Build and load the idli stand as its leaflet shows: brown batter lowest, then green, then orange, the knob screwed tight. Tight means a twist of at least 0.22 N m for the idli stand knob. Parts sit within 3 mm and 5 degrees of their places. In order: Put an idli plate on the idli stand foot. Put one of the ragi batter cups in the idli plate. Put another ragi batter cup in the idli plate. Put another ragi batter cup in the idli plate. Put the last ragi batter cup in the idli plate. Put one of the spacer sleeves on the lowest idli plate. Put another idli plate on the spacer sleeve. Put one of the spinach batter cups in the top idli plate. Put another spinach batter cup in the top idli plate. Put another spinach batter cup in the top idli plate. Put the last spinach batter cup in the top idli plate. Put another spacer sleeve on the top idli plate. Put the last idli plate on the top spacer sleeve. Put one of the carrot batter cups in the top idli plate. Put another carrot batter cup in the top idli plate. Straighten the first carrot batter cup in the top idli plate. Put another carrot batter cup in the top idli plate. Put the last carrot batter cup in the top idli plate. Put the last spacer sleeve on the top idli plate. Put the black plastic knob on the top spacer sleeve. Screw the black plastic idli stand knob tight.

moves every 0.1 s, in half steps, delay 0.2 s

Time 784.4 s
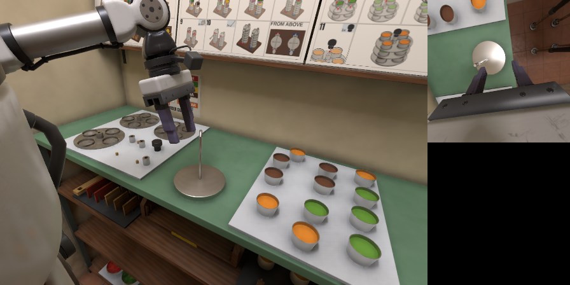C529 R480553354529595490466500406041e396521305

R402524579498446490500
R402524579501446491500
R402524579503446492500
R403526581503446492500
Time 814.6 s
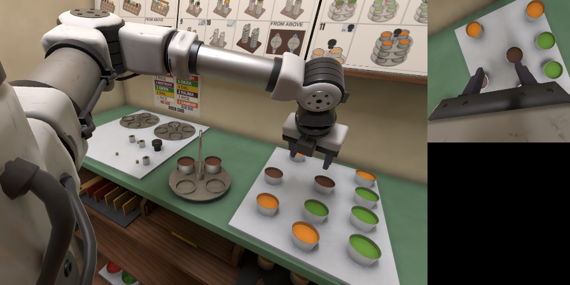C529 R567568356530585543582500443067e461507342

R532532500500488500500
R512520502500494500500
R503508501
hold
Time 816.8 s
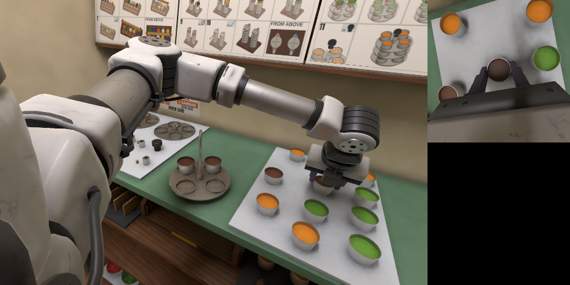C529 R576583356525585547588500452048e474515344

hold
R496480502500500500490
R489460500500498500500
R462456498500488500500
R432466497500480500500
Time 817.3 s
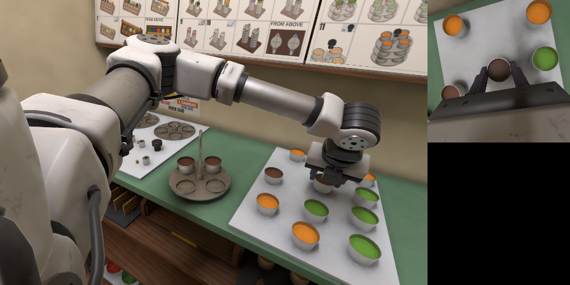C529 R575580356525585547588500452048e474514344

R408474497500474500500
R394482496500470500500
R390486495501470502500
R388492496499468503500
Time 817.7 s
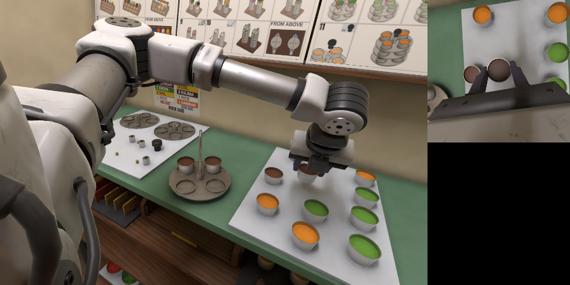C529 R556573355517585551595499470048e460508342

R388496496498468501500
R388498496500468500500
R386500497501468502500e422482467
R388502496499468503500
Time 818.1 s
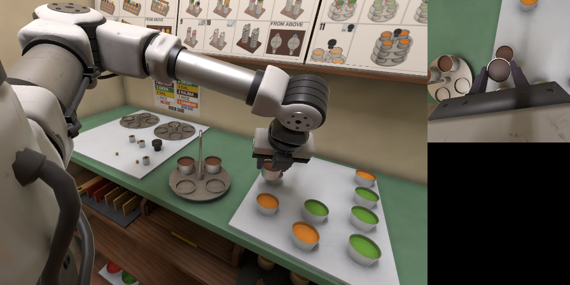C529 R532571354505585553600499493048e442505337

R394508496498468501500
R405514495500472500500
R434522497500482500500
R464526497500490500500
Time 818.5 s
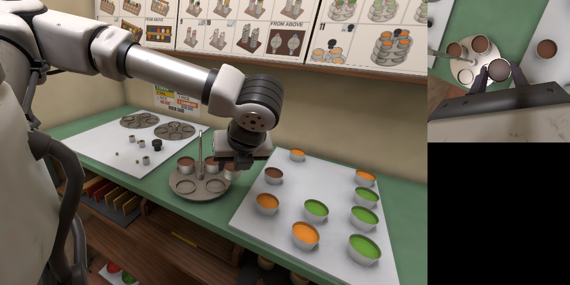C529 R512573353494585552599499513048e430503331

R487518499
R496506500501498502500
hold
R500500500
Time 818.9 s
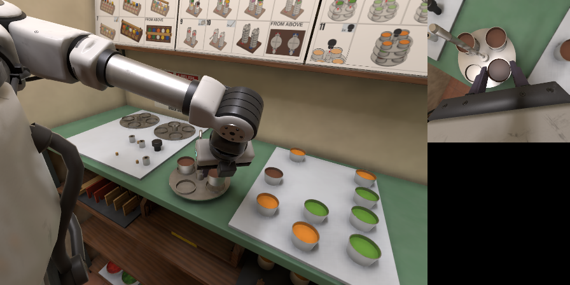C529 R504577352490585552598500520048e423505328

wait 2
R501514502
R501526502
R501522502
R500510500
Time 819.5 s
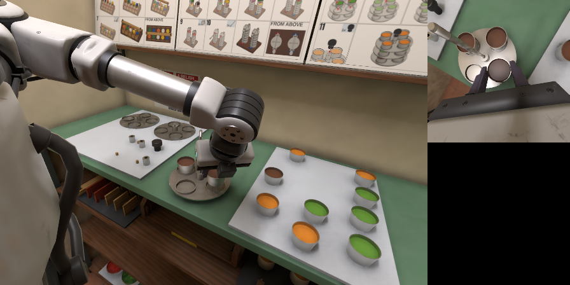C529 R504578352489585552598500520048e424506329

hold
R500500500
hold
hold
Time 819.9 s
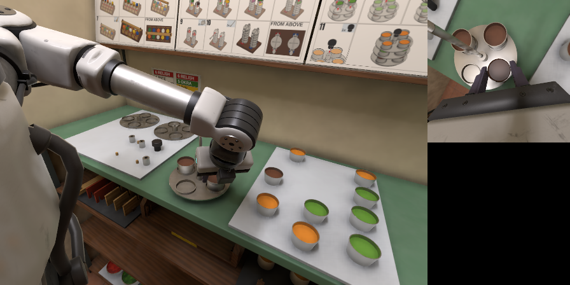C529 R504581353489585552598500520048e424507329

R500500500500500500510
hold
hold
hold
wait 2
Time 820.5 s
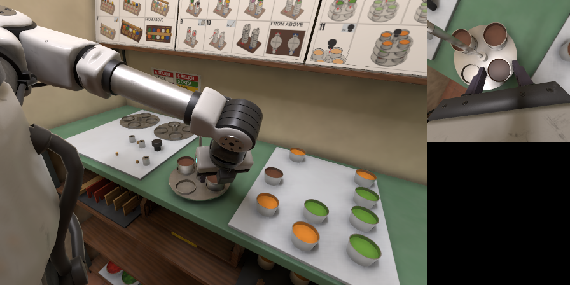C529 R504581353489585552598500520058e424507329

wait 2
R500482500
R504464500500502500500
R524462505500510500500
R549472515500518500509
R576482521500528500500
